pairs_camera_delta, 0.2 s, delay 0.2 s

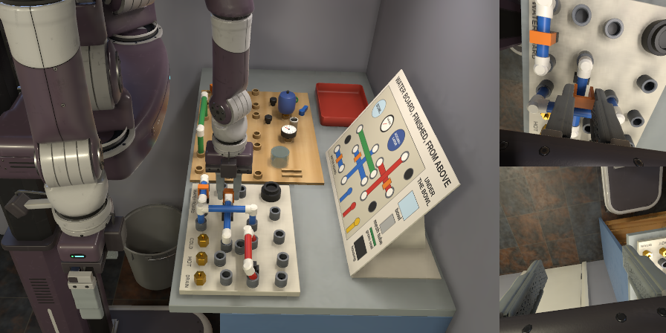R -214 162 710, -4 77 63, -2 -64 77, 94. L -46 55 1082, -4 77 64, 100 4 2, 24. Base. Camera 828, 4 -77 -63

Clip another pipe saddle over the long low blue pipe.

R: position x=+0 y=+0 z=+0 rotation rx=-0.1 ry=+0.0 rz=+0.0 | L: position x=-1 y=+2 z=-2 rotation rx=+0.1 ry=-0.5 rz=-0.5 grip=-24 | base forward=+0 left=+0 turn_left=+0.0
